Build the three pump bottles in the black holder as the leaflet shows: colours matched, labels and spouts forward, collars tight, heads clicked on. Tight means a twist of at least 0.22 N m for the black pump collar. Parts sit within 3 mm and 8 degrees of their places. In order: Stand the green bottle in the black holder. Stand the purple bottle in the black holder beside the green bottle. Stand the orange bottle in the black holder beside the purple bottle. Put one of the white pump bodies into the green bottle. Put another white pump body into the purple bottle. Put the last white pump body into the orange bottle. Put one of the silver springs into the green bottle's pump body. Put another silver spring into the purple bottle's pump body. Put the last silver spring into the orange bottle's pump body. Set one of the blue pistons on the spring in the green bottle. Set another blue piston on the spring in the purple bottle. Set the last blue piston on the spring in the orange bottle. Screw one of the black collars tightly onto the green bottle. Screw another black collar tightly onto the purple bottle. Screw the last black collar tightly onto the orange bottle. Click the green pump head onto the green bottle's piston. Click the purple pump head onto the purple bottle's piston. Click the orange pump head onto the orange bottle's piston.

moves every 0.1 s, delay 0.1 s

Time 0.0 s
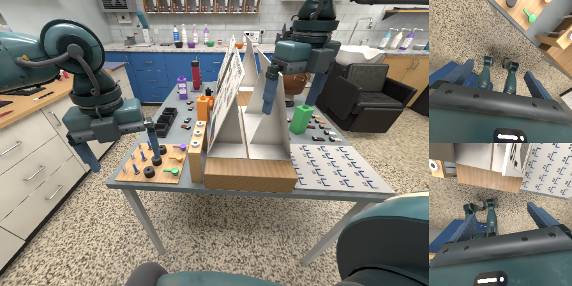C539 R543543336500600500594500534110e602495290 L454565313500600500594500533110e394521269 E480538

hold
R506501499500502500500 L494500495
R516502498500505500500 L484499488
R528502496500508500500 L473497481500499500500
R537503494500510500500 L464496475
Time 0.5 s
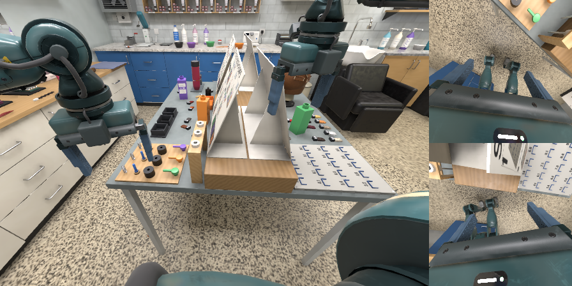C539 R547543335500600500596500529110e605497289 L449564310500600500594500534110e391521267 E480538

R541504494499511500500 L460496472500499500500
R541504494499512500500 L459497470
R534504496500510499500 L459497470500499500500e475505456
R524503497500507499500 L458497470e479505455
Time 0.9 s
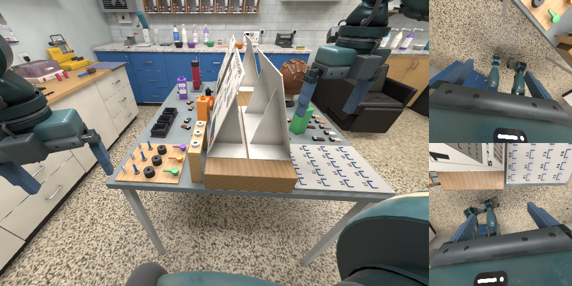C539 R564544333499600500599501513110e616508283 L432563298500600500594500535110e379524251 E480538

R514501498e506509495 L458496471499498501500e481507455
Re502501497 L459496471e485509455
L459496471500499500500
L459497470500499500500
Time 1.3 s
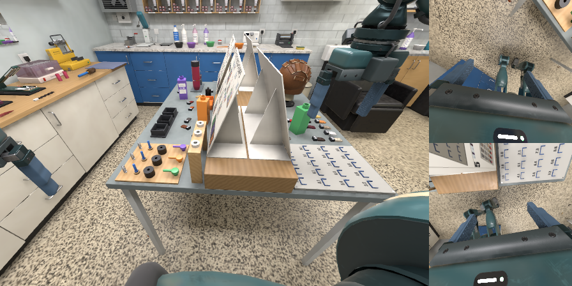C539 R569545332500600500600500509110e619514281 L415561286500600500593500537110e370527232 E480538

R500500500 L459497471
R500500500500501500500 L460497472499499501500
L467497476
L476498483500499500500
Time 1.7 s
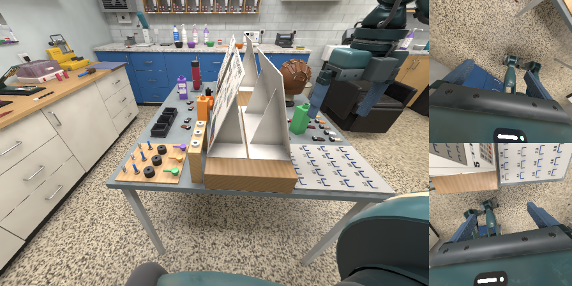C539 R569545332500600500600500508110e619514281 L398560274500600500592500538110e368532212 E480538

L486499491500499500500
hold
L499500500
L500500500
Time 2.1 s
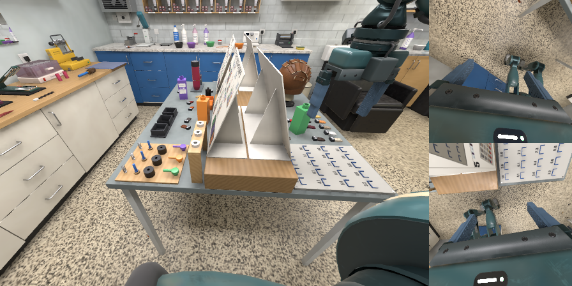C539 R569545332500600500600500508110e619514281 L392559270500600500592500539110e368535205 E480538

hold
B500499500
B501495500
B503490500
B505484500
B506479500
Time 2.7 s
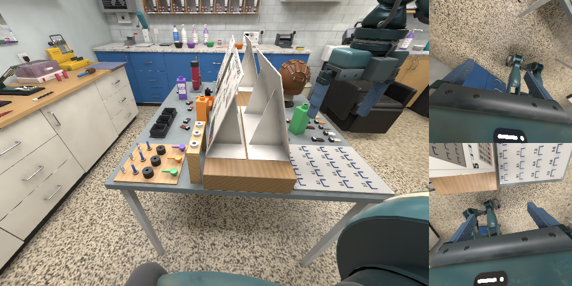C538 R569545332500600500600500508110e620514281 L392559270500600500592500539110e368535206 E480538

B507475500
R501501500 B509472500
B510469500
B510466500
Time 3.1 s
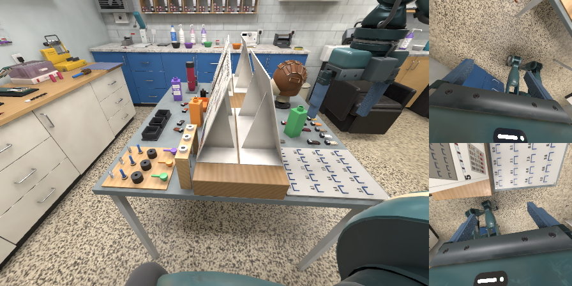C539 R569545332500600500600500508110e619514281 L392559270500600500592500539110e368535206 E480538

B510464500
B511463500
B511463500
B511463500
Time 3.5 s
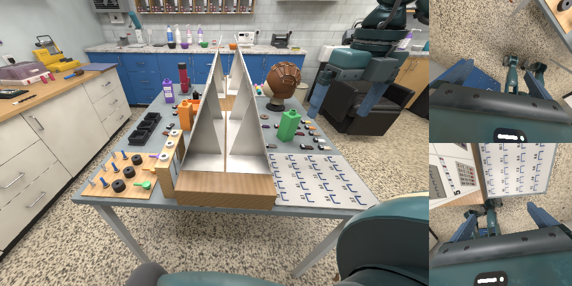C539 R570545332500600500600500508110e619514281 L392559270500600500592500539110e368535206 E480538

B510464500
B510466500
B509469500
B509471500
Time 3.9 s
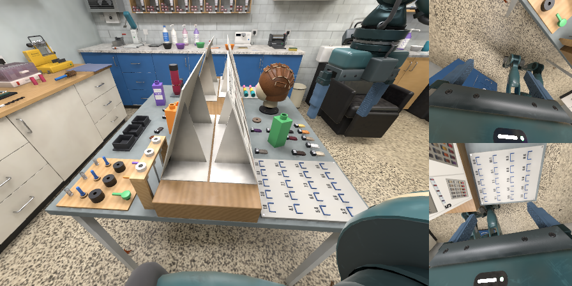C539 R569545332500600500600500508110e619514281 L392559270500600500592500539110e368535205 E480538

B508475500
B506479500
B504484500
B503489500
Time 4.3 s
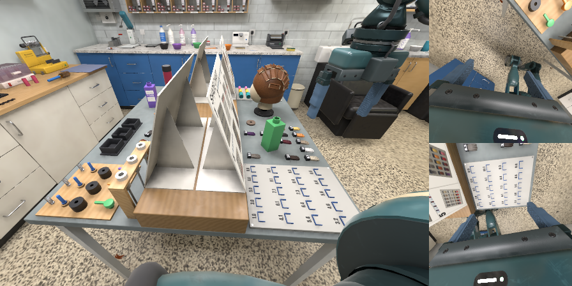C539 R569545332500600500600500508110e619514280 L392559270500600500592500539110e368534205 E480538

B502494500
hold
hold
hold
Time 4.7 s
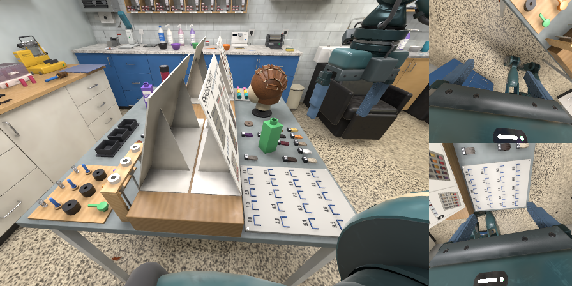C539 R570545332500600500600500508110e619514281 L392559270500600500592500539110e368535205 E480538

hold
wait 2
R501500500500501500500
R503501501500503501500
R505502501500506502500
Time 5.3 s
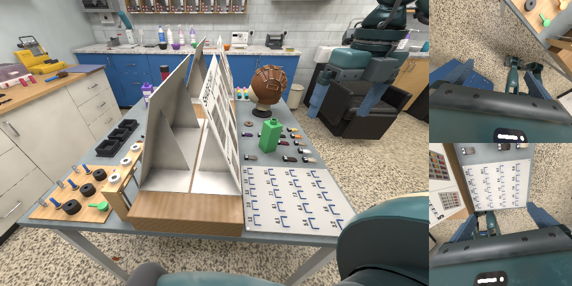C539 R570545332500600500600500507110e620514281 L392559270500600500592500539110e368535206 E480538

R507503502500508502500e503504496
R509503502500510502500e504503493
R510504502500512503500e504507495
R511506503499513503500e505510496
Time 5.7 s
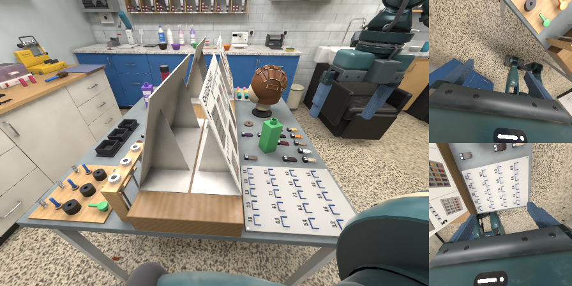C539 R573546333497600500600503496110e621516279 L392559270500600500592500539110e368535206 E480538

R512508504498515504500e505512497
R511509504498517504500e506514496
R511510504498518504500e505515497
R510512505498518505500e504516499
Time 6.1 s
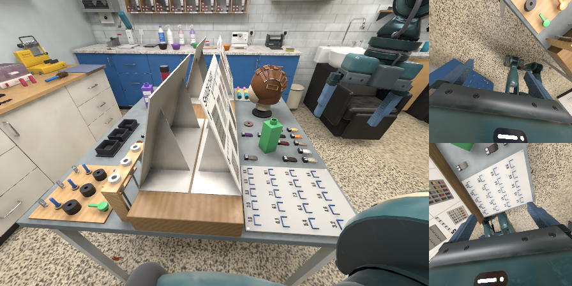C539 R577549334492600500597508477110e623522277 L392559270500600500592500539110e368535205 E480538

R508513506497518505500e504518500
R506514506496519505500e503518502
R504516507495520505500e502518503
R501516508495519504500e501519506
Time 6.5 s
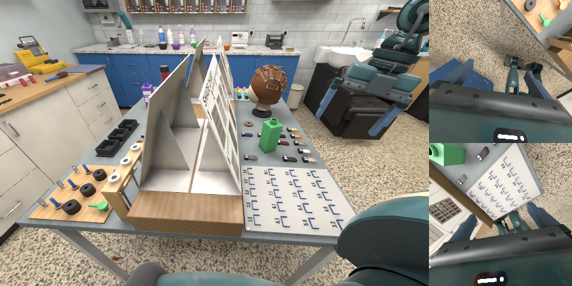C539 R581555337483599499584514448110e625529277 L392559270500600500592500539110e368535205 E480538

R499516509494518503500e499519509
R496516511494518503500e498516511
R493516511494517502500
R490514512494516501500e495515515
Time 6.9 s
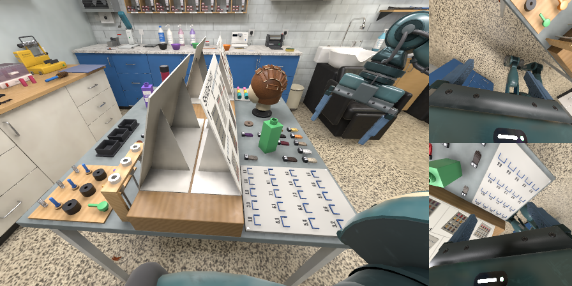C539 R581561340476597496565513425110e625536280 L392559270500600500592500539110e368535206 E480538

R488512513494516500500
R487510513494516499500
R486508513495515498500
R486506514496514497500e490505519
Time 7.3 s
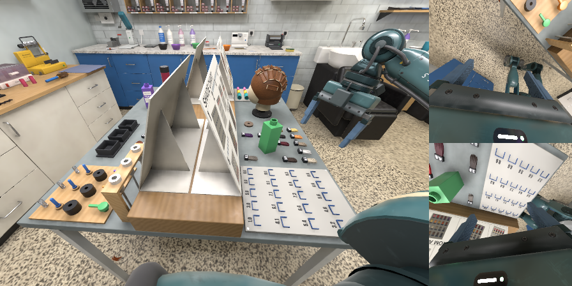C539 R577567346474596493545506411110e621546289 L392560270500600500592500539110e368535205 E480538

R487504513497514496500
R488500513497514495500
R488499513497513494500e490492516
R491498513499513493500
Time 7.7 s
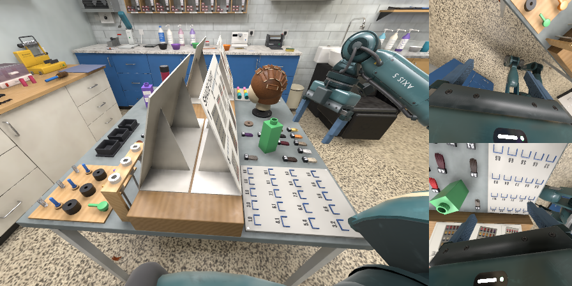C539 R571568352478597492526498403110e616548297 L392559270500600500592500539110e368535206 E480538

R493495511500513493500
R494496510500512493500
R496494511501511493500
R498493509502510493500
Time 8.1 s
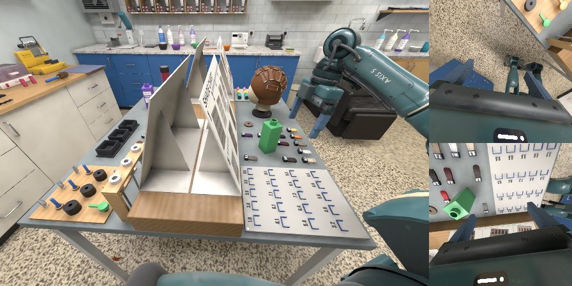C539 R568568356487599494506495400110e611546303 L392560270500600500592500539110e368535205 E480538

R499492508502510494500
R500493507502509495500e506444490 Le501500500
R501493506502508495500e507442488
R505494505502509496500e506452488
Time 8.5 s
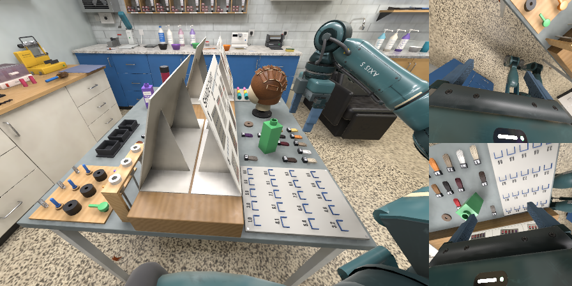C539 R566565360495600497493497400110e608542307 L392560270500600500592500539110e368535205 E480538

R508494505502510496500e503467491
R507494504502508497500e501481495
R503498502501504498500
hold
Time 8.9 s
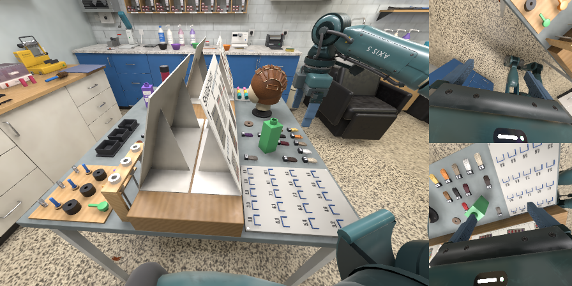C539 R567562362499600500483500401110e609528304 L392559270500600500592500539110e368535206 E480538

R500500500
hold
hold
R498505510500510500474
R497511520500520500500
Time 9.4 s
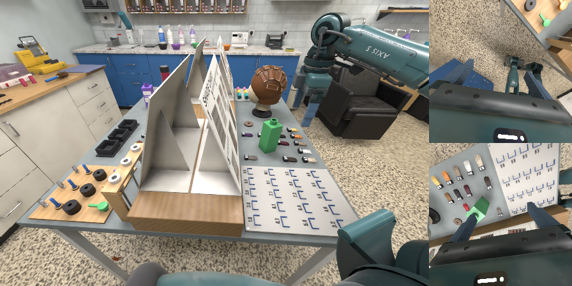C539 R567562362500600500481500402110e609528304 L392560270500600500592500539110e368535206 E480538

R495515528500527500500
R494516531501531500500
R494517533501533500500
R494518533501533500500
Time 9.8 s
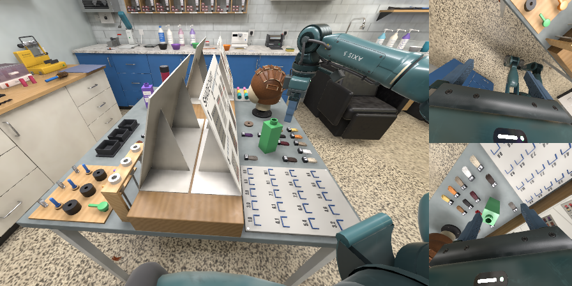C539 R565568374500600500442500418084e603528310 L392560270500600500592500539110e368535206 E480538

R494518534501533500500
R494517533501531500500e471498518
R495513526501526500500e475499515
R496508519501519500500
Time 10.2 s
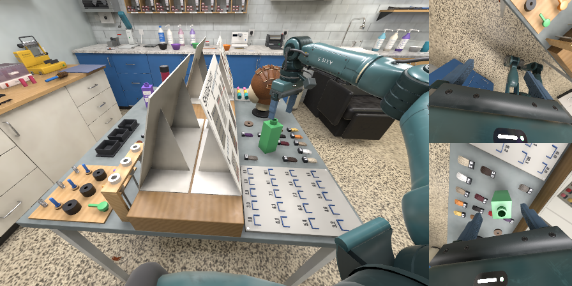C539 R563576388500600499412499453084e591528319 L392559270500600500592500539110e368535206 E480538

R498505510501510500500
hold
hold
hold
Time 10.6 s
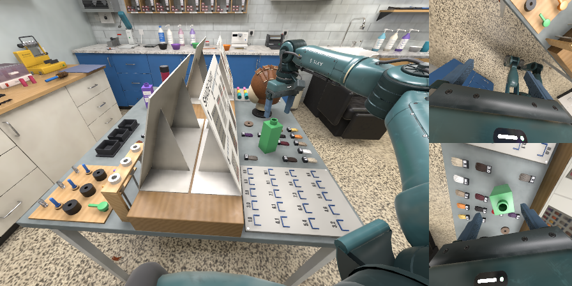C539 R562578392500600500406500465084e586529322 L392560270500600500592500539110e368535206 E480538

R498508499
R496517498
R497522498
R499522499
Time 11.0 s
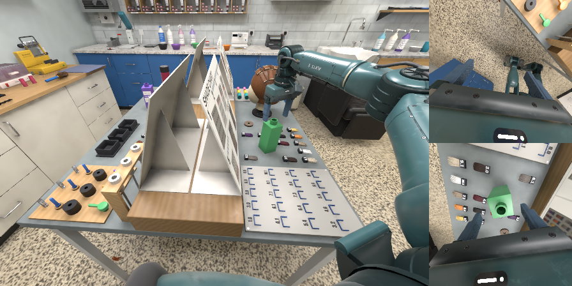C539 R561582391500600500406500465084e587530321 L392560270500600500592500539110e368535206 E480538

R500522499
R500522500
R500521500
R500518500
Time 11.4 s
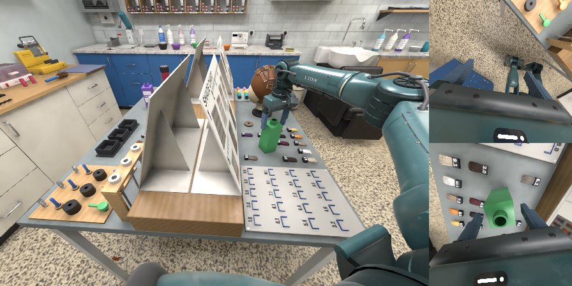C539 R561592391500600500406500465084e588534322 L392560270500600500592500539110e368535206 E480538

R500512500
R500507500500501500461
hold
hold
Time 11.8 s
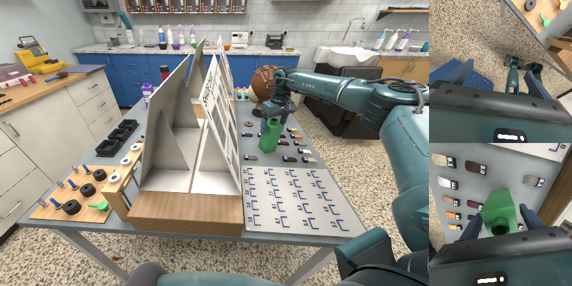C539 R561597391500600500406500466075e588536322 L392560270500600500592500539110e368535206 E480538

hold
hold
hold
R499498500
R499487500
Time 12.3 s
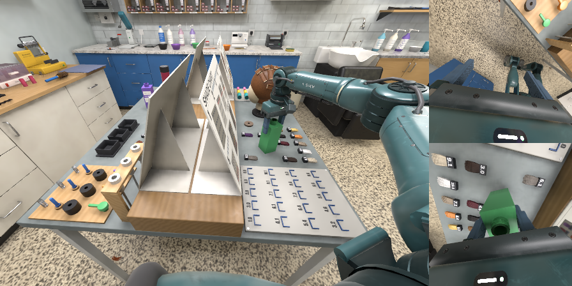C539 R561597391500600500406500466056e588536322 L392560270500600500592500539110e368535206 E480538

R500475500500499500500
R500465497500496500500
R499463493500491500500
R498469481500477500500
